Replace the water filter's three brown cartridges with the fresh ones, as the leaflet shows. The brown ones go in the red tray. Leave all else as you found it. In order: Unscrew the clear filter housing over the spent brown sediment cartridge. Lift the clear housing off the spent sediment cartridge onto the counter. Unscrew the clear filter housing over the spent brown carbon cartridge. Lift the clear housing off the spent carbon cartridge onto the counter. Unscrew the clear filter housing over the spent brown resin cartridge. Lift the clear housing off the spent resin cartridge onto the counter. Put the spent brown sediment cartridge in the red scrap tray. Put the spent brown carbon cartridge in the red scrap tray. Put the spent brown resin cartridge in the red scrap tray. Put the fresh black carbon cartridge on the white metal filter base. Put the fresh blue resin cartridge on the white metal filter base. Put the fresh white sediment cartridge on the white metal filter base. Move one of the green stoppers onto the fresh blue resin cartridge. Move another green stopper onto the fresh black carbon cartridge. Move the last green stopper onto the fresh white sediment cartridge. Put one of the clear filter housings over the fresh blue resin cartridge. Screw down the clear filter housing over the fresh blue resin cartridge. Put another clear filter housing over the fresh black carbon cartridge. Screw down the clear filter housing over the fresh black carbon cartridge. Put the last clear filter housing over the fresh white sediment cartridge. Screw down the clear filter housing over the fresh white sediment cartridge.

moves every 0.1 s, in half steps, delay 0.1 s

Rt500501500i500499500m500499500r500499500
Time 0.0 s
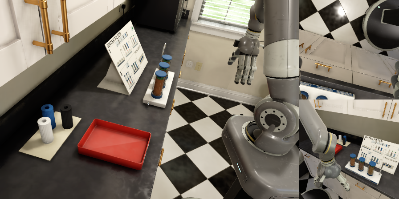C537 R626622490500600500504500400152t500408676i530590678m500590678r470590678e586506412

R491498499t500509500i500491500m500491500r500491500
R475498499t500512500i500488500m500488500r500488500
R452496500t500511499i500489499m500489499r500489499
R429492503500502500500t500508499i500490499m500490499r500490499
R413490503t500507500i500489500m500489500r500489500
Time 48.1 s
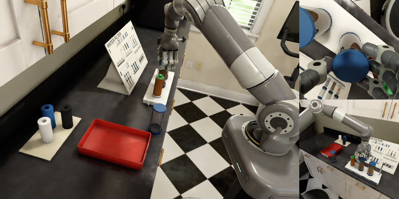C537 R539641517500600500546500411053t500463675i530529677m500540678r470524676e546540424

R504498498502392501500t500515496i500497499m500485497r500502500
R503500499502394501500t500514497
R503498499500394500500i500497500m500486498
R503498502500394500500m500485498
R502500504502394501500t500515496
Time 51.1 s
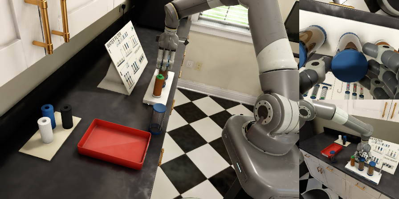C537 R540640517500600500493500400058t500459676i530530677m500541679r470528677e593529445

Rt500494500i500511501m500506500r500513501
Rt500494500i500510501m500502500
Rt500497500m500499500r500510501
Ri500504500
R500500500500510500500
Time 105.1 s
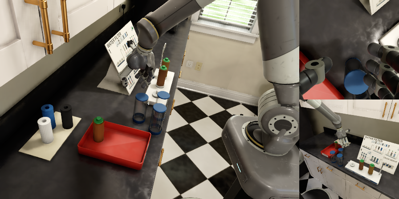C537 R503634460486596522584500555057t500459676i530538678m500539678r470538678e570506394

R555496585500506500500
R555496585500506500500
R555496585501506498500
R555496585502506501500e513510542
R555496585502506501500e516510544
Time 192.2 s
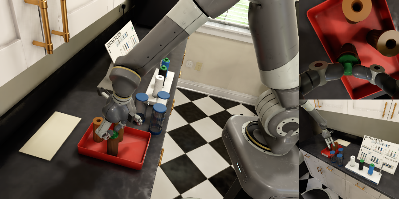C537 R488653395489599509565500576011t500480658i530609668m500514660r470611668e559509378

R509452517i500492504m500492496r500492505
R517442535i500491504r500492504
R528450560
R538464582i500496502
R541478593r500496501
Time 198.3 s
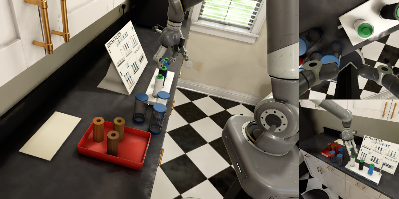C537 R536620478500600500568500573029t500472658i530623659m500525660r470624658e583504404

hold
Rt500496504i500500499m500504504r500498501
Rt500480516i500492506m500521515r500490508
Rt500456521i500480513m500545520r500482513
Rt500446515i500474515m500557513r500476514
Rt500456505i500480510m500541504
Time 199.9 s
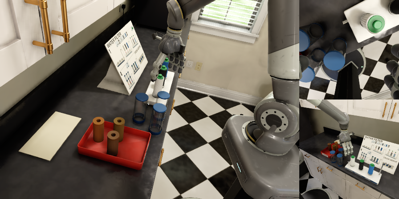C537 R536627470500600500566500575130t500421676i530576678m500574678r470575678e583503402

R504542445t500507500i500488500m500487500r500487500
R503528463500498500500t500508500i500488500m500488500r500488500
R502514480t500508500i500488500m500488500r500488500
R501504494t500509500i500488500m500488500r500487500
R501500498t500510500i500488500m500489500r500488500
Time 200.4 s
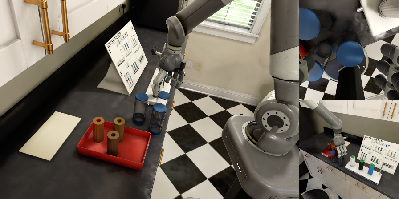C537 R537637457500600500563500577102t500431676i530558678m500556678r470557678e583502399

Rt500511500i500495500m500495500r500495500
Rt500511499i500495500m500496500r500495500
Rt500511500i500496500
Rt500510500
Rt500501500i500499500m500498500
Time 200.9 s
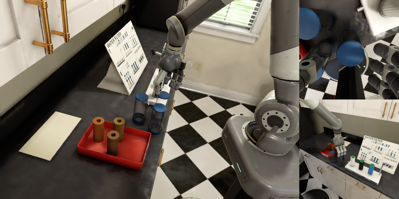C537 R538637457500600500563500577076t500446676i530546678m500546678r470546678e583502399

Rt500503500i500497500m500497500r500497500
Rt500500499i500499500m500500501r500500501
Rt500504500i500498500m500499500r500499500
Rt500502500i500501500m500501500r500501500
Rt500502500i500499500m500499500r500499500
Rt500503500i500501500m500501500r500501500
Rt500502500
hold
R500506500t500502500
R501518503t500501500
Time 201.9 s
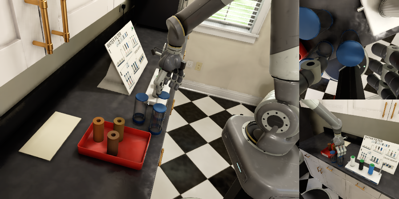C537 R538637457500600500563500577069t500452676i530545678m500544678r470545678e583502399

R500534504e490510522
R501548503
R502548501
R500536500
R500520500
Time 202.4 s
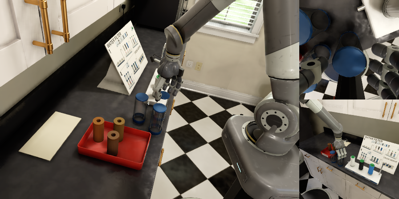C537 R538646457500600499563500577069t500453676i530545678m500545678r470545678e579505404

R500508500
hold
hold
Rt500505500i500495500m500495500r500495500
hold
Rt500505500i500495500m500495500r500495500
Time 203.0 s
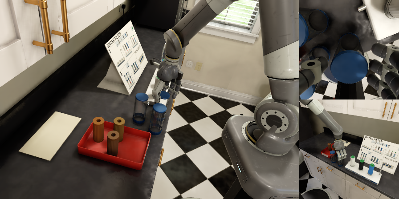C537 R538649457500600500563500577068t500453676i530544678m500544678r470544678e578506406

Rt500505500i500495500m500495500r500495500
Rt500505500i500495500m500495500r500495500
Rt500505500i500495500m500495500r500495500
Rt500500499i500495500m500500499r500495500
Rt500499500i500495500r500495500
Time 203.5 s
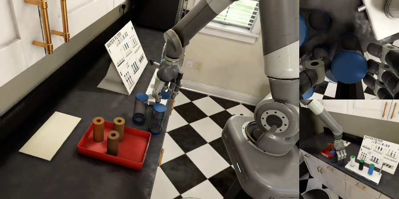C537 R538649457500600500563500577056t500459676i530537678m500538678r470537678e578506406

Ri500495500r500495500
Ri500495500r500495500
Ri500495500m500500501r500495500
Ri500495500r500495500
Ri500495500r500495500
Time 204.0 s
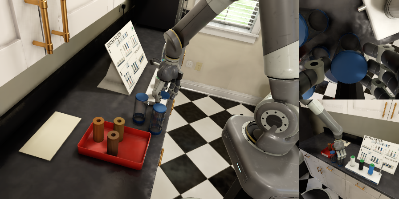C537 R538649457500600500563500577058t500458676i530530678m500539678r470529678e578506406

Ri500495500r500495500
Ri500495500r500495500
Ri500499500r500495500
Rr500495500
Ri500501500r500498500
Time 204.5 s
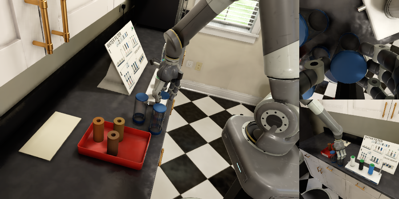C537 R538649457500600500563500577058t500458676i530524678m500539679r470523678e578506406

Rt500510498i500493498m500494499r500496498
Rt500521494i500488496m500488497r500491496
Rt500531491i500483494m500484496r500485494
hold
Ri500484495m500485497r500485495
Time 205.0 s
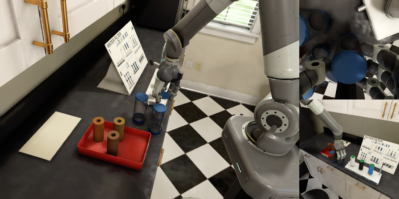C537 R538649457500600500563500577052t500461675i530523678m500537678r470521678e578506406

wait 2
R500482500500496500500
R502462501500488500500
R512448516500474500500
R523442532500456500500
R536446550500442500500
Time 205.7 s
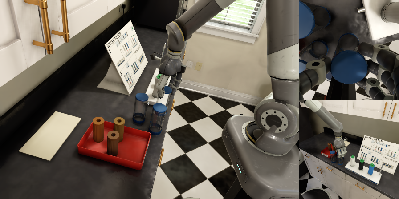C537 R540639461500600500546500589053t500461675i530523678m500537678r470521678e584503402

R544456560498432499500
R545464563498428499500
R543468562500424500500
R541470561500422500500
R540470560501422498500
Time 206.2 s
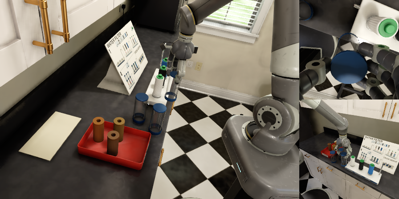C537 R551629476500600500485500599053t500461675i530523678m500537678r470521678e590503406

R535470559500420500500
R527468562500418500500
R521468563500416500500e520512534
R516468565500416500500
R511468566500416500500
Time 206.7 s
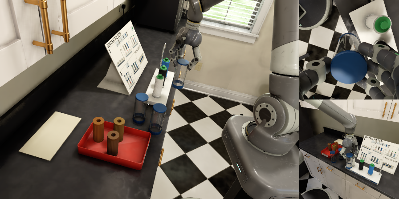C537 R559621494500600499419500558053t500461675i530523678m500537678r470521678e595505413

R502468565502416501500
R493468568502414501500
R487466571501412498500
R479466573501412498500
R472466574500412500500e502544561
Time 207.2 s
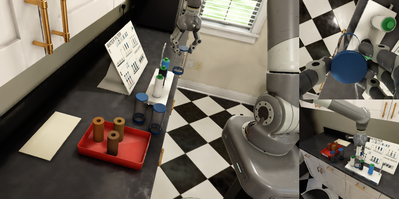C537 R557610515500600499405500470052t500461675i530523678m500537678r470521678e596514429

R467466573502416501500e507554568
R465466577502420501500e509568577
R465470572500430500500e498576575
R469478565502444501500e476574562
R472488557502454501500e457572547
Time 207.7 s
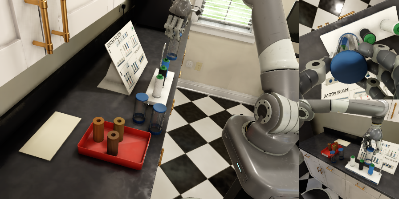C537 R549602534500600499444499417052t500461675i530523678m500537678r470521678e597529446

R478504538502466501500
R487518523502478501500
R497514510
R499504502501498498500
hold
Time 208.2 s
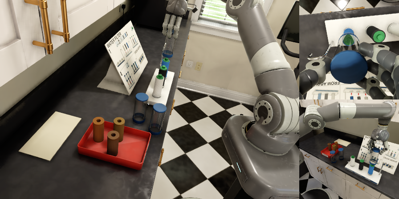C537 R545604541500600499464499407052t500461675i530523678m500537678r470521678e590542454

R498498499502500501500
R501498498502500501500
hold
hold
R499514502
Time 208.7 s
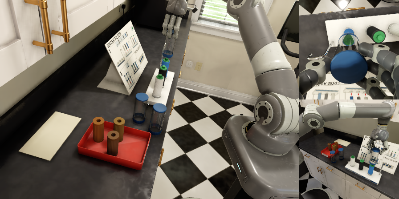C537 R545604541500600500464500407052t500461675i530523678m500537678r470521678e590541453

R502532501
R500542500500498500500
R498548499500496500500
R499560497500488500500
R500570500500478500500
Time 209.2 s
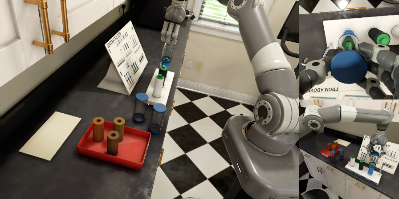C537 R545617541500600500469500405052t500461675i530523678m500537678r470521678e592543455

R500574500500474500500
R500576500502474501500
R501568498501482503500e517518514
R501554498499490502500e514520512
R501536498500496500500e507514508
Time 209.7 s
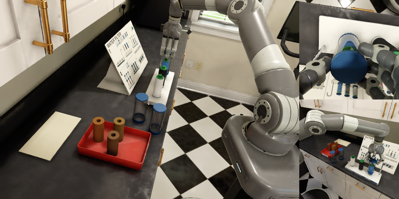C537 R545635541500600499487499401052t500461675i530523678m500537678r470521678e595547458

R500522500
R500510500
hold
hold
R500500500500526500500
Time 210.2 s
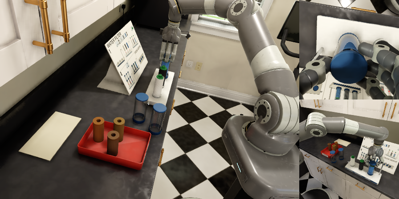C537 R545640541500600500488500401052t500461675i530523678m500537678r470521678e595549459

R500500500500556500500
R501500498500576500500
R501500498500590500500
R501500498500598500500
R499500497501598498500
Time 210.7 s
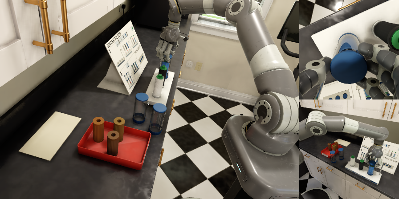C537 R545640541500600499430499429052t500461675i530523678m500537678r470521678e593548458

R499500497501598498500
R499500497500598500500e493496496
R499500497500596500500
R499500497500596500500
R499500497500598500500
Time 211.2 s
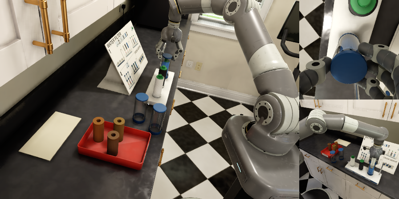C537 R545640542500600500401500515052t500461675i530523678m500537678r470520678e590547457

R499500497500598500500
R499500497500598500500
R498500496500600500500
R498500496500602500500e489496496
R498500496500602500500
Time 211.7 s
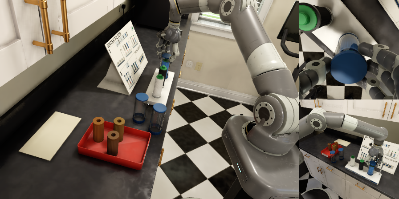C537 R545640542500600500457500590052t500461675i530523678m500537678r470521678e585545455

R497500498500602500500
R497500498498602499500
R497500498500602500500
R497500498500602500500
R497500498500600500500
